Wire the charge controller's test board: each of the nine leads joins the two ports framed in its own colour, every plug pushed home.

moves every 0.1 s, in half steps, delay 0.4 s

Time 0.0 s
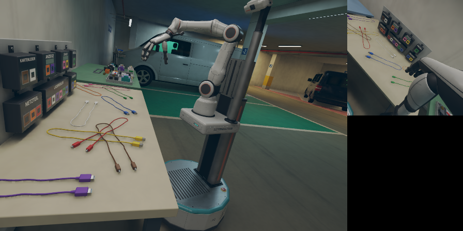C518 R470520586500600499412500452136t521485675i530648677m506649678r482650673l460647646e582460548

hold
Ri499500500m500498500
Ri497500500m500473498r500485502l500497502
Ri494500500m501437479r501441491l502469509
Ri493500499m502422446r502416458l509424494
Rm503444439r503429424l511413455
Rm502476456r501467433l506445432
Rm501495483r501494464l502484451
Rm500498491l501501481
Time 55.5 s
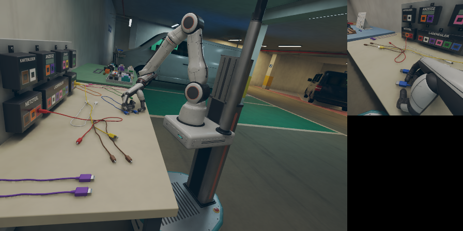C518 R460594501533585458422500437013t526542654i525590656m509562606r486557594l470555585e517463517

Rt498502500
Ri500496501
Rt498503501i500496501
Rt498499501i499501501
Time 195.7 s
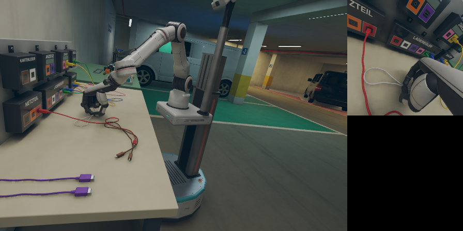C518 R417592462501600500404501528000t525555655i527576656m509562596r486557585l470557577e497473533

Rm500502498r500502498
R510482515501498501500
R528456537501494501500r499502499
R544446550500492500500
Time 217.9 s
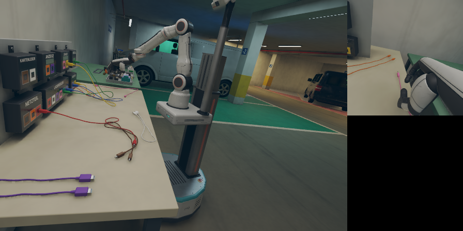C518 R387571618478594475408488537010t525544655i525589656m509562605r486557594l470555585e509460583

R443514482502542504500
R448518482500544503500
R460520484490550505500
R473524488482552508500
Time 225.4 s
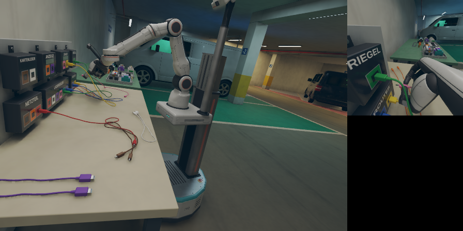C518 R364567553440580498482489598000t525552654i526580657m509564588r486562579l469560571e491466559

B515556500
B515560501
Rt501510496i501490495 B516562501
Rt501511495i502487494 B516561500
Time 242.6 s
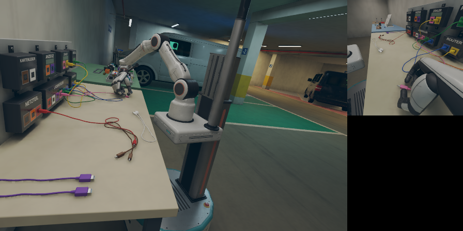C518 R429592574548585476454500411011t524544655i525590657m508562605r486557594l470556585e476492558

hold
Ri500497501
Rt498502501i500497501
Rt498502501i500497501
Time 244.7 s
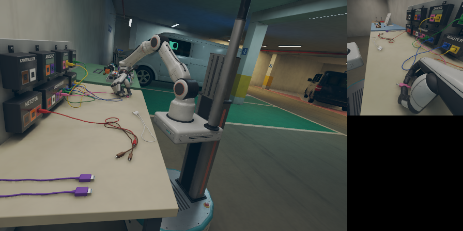C518 R429595574547585476454500411000t527552653i530579655m509562595r486558585l470557577e475493559

hold
R504506496
R503496497t500518492m500501499r500502499
R501484499
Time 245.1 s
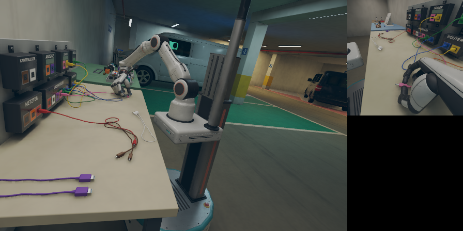C518 R429595574547585476454501411000t527552653i532579656m509562591r486558581l469559574e475493559

R501468499t501516493i497486492
R500460500499504501500t502512495i496489494m500501499r499501499l500501499
R501464501500518503500t502507497i496493497r499501498
R503474503500536503500t502509496i499491495r500501499
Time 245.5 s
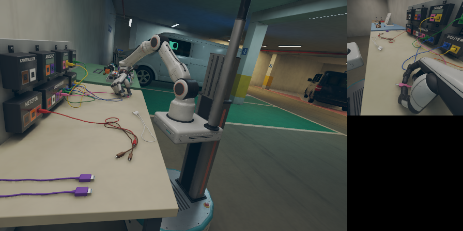C518 R429594574547585476454500411000t526552653i532579656m509563589r486561580l469559572e475492558

R503478503500546503500t502508496i501492495
R503480503500548503500t501510495i501490494m500500501
R501480501502548504500t502512494i502488493l501499501
R501482501502548504500t502514494i502486493r499500500
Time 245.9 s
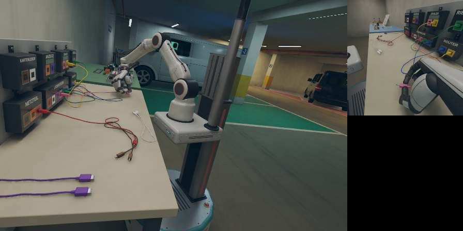C518 R428587574544585472446500416000t524552654i527579656m509564588r485562578l468560571e481487557

R500482500502546504500t503516492i503484491
R500484500502546504500t503518491i503483490
R499484499501546501500
R500482497501546501500
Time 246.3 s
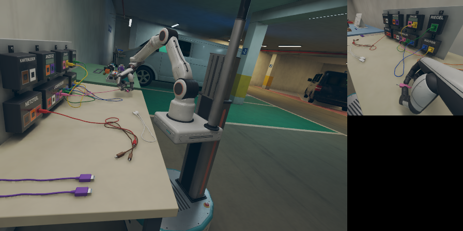C518 R428583574531586460422499437000t523552654i526579656m509564589r486562579l468560571e488480555

R498482496504546501500t502518491
R497482494506548503500
R494482492506546503500
R494482492507546501500
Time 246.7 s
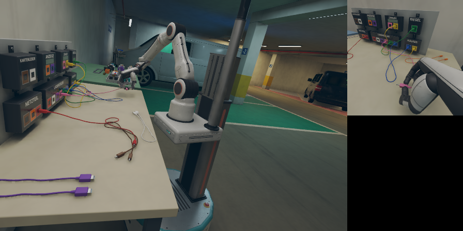C518 R426580574514587452405498470000t523552654i526579656m509564589r485562579l468559572e498472549

R494482489507546501500
R493482487509546503500
R491480486511546502500
R488478483511544502500
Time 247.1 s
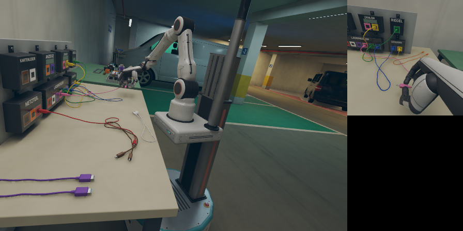C518 R425576574495588452400497505000t522552654i526580656m509564589r485562579l468559572e508464537

R488478481511544505500t502517492i504482489
R487480479510542507500
R487480479510538507500
R485480478509536505500
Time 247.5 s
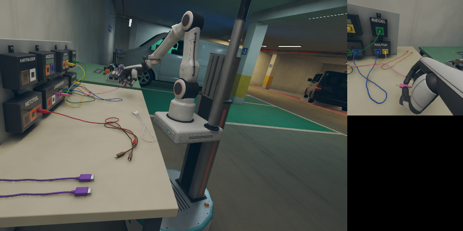C518 R422572572477590464410495544000t522552654i526580656m509564589r485562579l468559572e521459516

R484480476510534504500
R482480475511528505500
R481478474511526505500
R482480472509526505500
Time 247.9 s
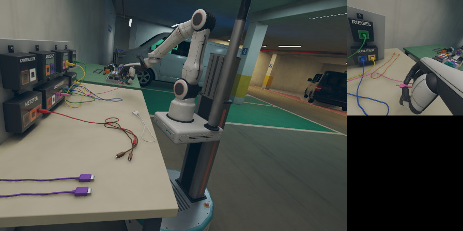C518 R419569569465591478426488567000t522552654i526579656m509564589r485562579l468559572e530459506

R482480469504528504500
R481482468502528504500t501517492
R479482467500528506500
R478482465500530506500
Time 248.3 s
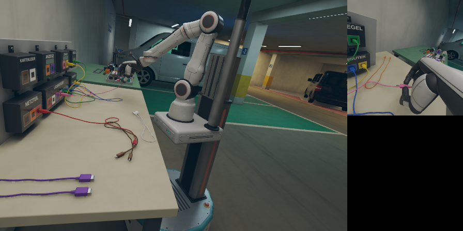C518 R415565565458591494445480581000t522552654i526579656m509564589r485562579l468559572e540460502

R476480461497530506500
R476480455497530506500
R473480450496532504500
R469478443496534504500
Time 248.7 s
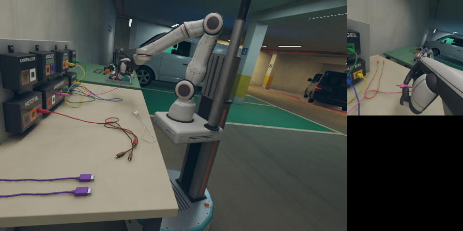C518 R411560558455589506465476590000t520552654i526580656m509564589r485562579l468559572e542460506

R467476430496528504500
R465476420495520506500
R463476416495504506500
R462474415496488504500
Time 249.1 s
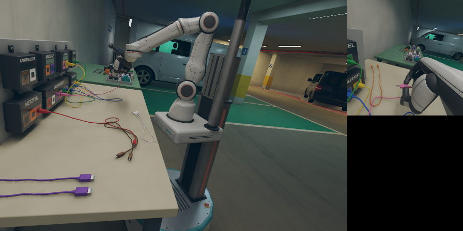C518 R405555548454587517492477597000t520552654i526580656m509564589r485562579l468559572e530458511

R463476413496480504500
R465478412497480506500
R463480411497480506500
R462484412496480504500t502516492i504481488
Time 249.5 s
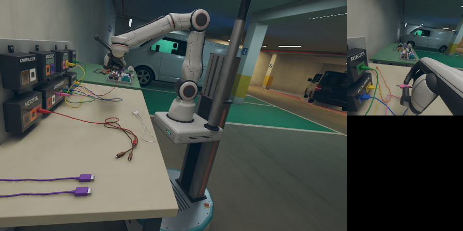C518 R398550530452585520503479598000t520552654i526579656m509564589r485562579l468559572e521459509

R456486415496482504500
R454492421497486503500
R456498442497490503500
R464502466
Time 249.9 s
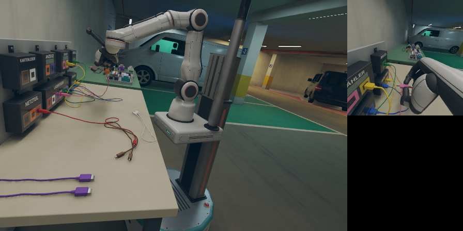C518 R391545512447584514492479598000t520552654i526579656m509564589r485562579l468559572e519459507

R475502485
R489500495
R497498500t501515493i503483489
Rt501511495i502487492m500500499l500500499
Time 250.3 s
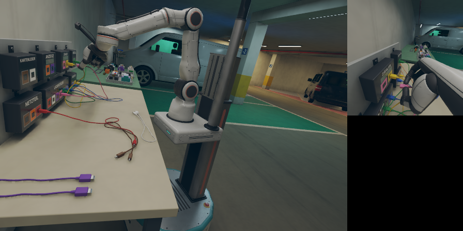C518 R381544494445583507483480597000t520552654i527579656m509564589r485562579l468559572e510460502

R500498503500498500500t502507497i501491495r500501499l500501499
Ri502492495r500500499
Rl501500500
R501500501t502507497m500500501
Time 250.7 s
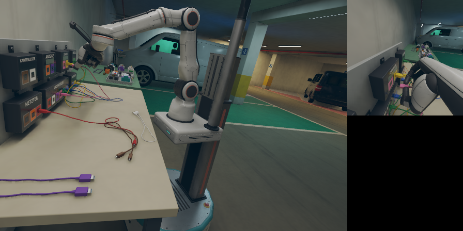C518 R378544493444583506483481597000t520552654i526579656m509564589r485562579l468559572e509461501

hold
hold
hold
hold
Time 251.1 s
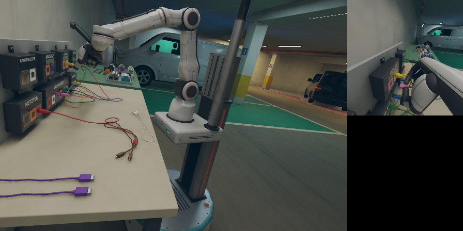C518 R378544493444583506482481597000t521552654i526579656m509564588r485562578l468560571e509460502

hold
R502498504
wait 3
R494500500500506503500
R487502499499510507500
R484504496499510507500
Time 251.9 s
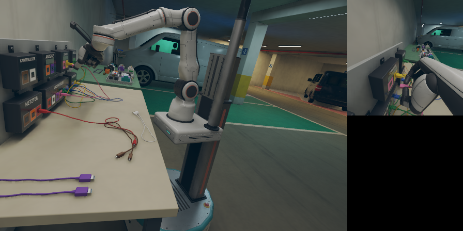C518 R378544493444583506482481597000t521552654i527579656m509564589r485562578l468560571e509460502

R487502499499510507500t501508497i501491495r500500501l501500501
R487500499t501507498i501492496
R490498499
R492498500
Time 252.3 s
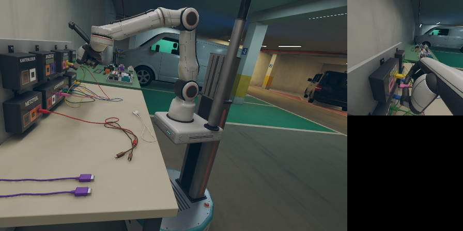C518 R376545493442581508487481597000t521552654i527579656m509564589r485562578l468560571e505461500

R493498499
R491498497
R493498499
R494498500
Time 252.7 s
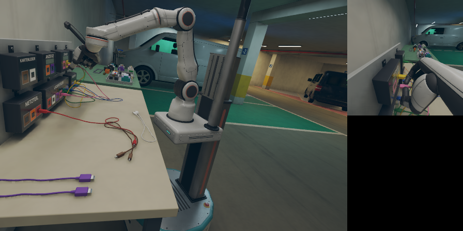C518 R373545493441580510491481598000t521552654i526579656m509564589r486561579l468560572e502462498

Rt502509496i502490494
R499500501t503511496i503488493
Rt503512495i503486492
Rt503514494i503485491
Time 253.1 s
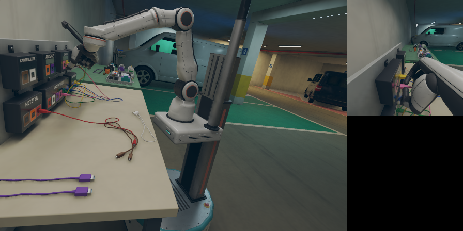C518 R371545492441580510491481598000t520552654i526579656m509564589r486561579l468560572e501463498

Rt503516493i502483490
Rt503517492
Rt504518492i501482490
Ri504481488
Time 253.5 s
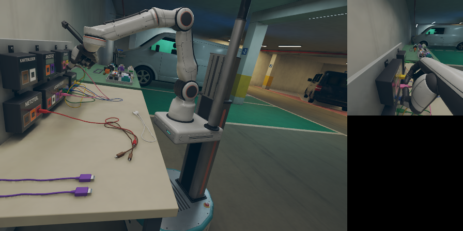C518 R371545492441580510491481598000t520552654i528579656m509564589r486561579l468560572e501463498

hold
hold
hold
hold
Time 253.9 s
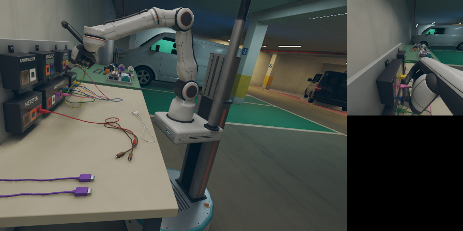C518 R371545492441580510491481598000t519552654i526579656m509564589r486561579l468560572e501463498

hold
R500500500t505521489i505478485
Rt507529484i507471479
R496500499t507530483i507470478
R490500496t507531482i507469477
R486500495500502500500
R487502493500504500500
R486502495500506500500
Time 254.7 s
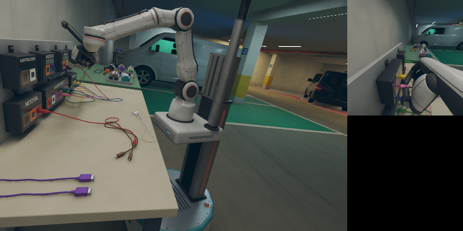C518 R371545492441580510491481598000t519552654i526579657m509564589r486561579l468560572e501463497

R484502493
R484502493500504500500
R486504492500504500500t511529484
R490502493
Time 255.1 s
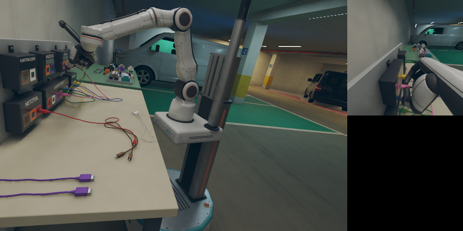C518 R369545491441580512494481598000t516553653i526579657m509564589r486561579l468560572e497464496

Rt513530483i506470479
hold
hold
R496502499
